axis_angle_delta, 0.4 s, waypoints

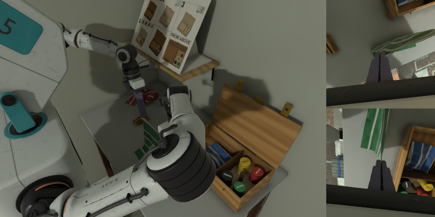R 442 -152 192, -1 0 -100, 100 0 -1, 2. L 447 98 214, 0 -24 -97, -16 -96 24, 1. Base. Camera 143 -538 818, 41 65 -64, 82 -58 -5

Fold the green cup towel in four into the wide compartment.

right position: 2.5 0.1 -2.5; rotation: 0.07 -0.98 0.16 0.2; gripper: 0.0
left position: 2.5 0.1 -2.5; rotation: -0.06 -0.86 -0.51 0.7; gripper: 0.1
base: 0.0 -0.1 0.0
